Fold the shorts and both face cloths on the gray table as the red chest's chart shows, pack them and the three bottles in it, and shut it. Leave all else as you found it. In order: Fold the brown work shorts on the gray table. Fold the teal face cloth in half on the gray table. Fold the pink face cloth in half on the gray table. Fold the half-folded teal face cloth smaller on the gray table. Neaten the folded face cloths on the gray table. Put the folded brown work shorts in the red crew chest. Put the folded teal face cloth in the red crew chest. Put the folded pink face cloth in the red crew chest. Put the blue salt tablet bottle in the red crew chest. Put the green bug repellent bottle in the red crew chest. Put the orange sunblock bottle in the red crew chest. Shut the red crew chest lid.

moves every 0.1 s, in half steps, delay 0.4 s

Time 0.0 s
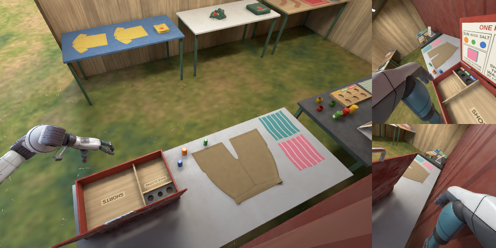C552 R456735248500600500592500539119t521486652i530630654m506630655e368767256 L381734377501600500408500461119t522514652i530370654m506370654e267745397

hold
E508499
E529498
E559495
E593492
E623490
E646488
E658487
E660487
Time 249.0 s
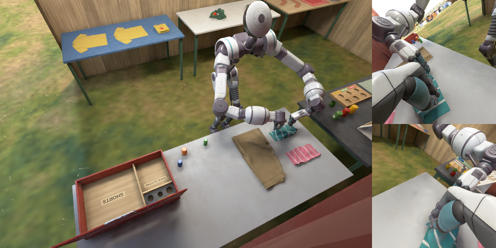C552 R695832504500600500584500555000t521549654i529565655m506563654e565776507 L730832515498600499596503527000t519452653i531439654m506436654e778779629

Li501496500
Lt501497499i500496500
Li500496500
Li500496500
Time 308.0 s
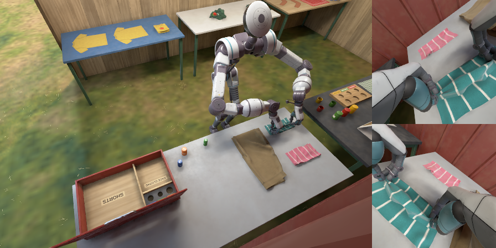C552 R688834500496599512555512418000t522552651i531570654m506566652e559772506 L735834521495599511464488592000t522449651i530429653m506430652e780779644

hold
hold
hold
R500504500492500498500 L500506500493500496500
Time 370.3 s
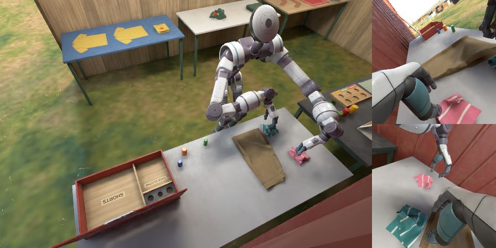C552 R671809501500600500536500407056t521520653i530596654m506596655e552770490 L715811434500600500592500540046t521475653i530409654m506410654e754765551

R534510501t500501500i500499500
R537514503t500503500i500496500m500497500
R538520501498498499500t500505500
R538524501t500501500i500499500m500499500e536512497
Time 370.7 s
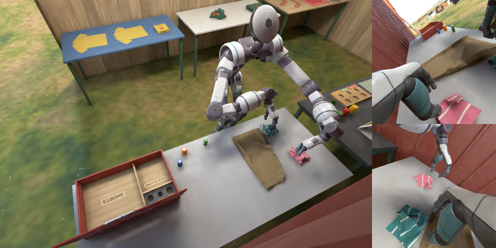C552 R672809501500600500536500407056t521520653i530596654m506596655e553770490 L715811434500600500592500540046t521475653i530409654m506410654e754765551

R538530501t500502500i500498500m500498500e535514499
R536538502498498499500t500505499i500496499m500497499e531518502
R530544503497498498500t500501500i500499500m500499500e524524507
R525546505t500503500i500499500m500499500e518524508
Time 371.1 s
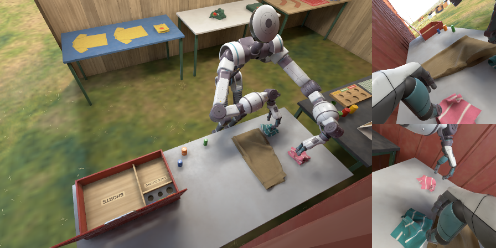C552 R680813501500600499537499407047t521524653i530592654m506592655e562774489 L715811434500600500592500540046t521475653i530409654m506410654e754765551

R520546502t500498501i500501501e510522510
R514548503498498499500t500499500e506522510
R508546502e499520511
R504542500e497518510
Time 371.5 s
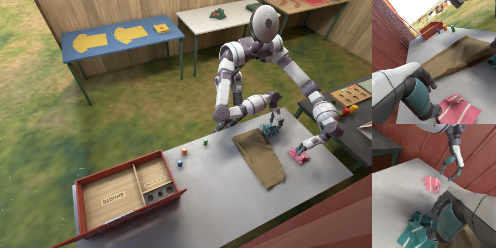C552 R687821502500600497538497408043t521527653i530590654m506591654e567778490 L715812434500600500592500540046t521475653i530409654m506410654e754765551

R503534499e495514509
R500532500e496512507
R502518501
hold
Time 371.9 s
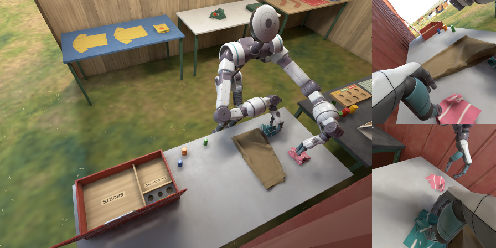C552 R690830502501600497539497408044t521526653i530591655m506590654e568782492 L715812434500600500592500540046t521475653i530409654m506410654e754765551

R500500500498500499500
hold
hold
hold
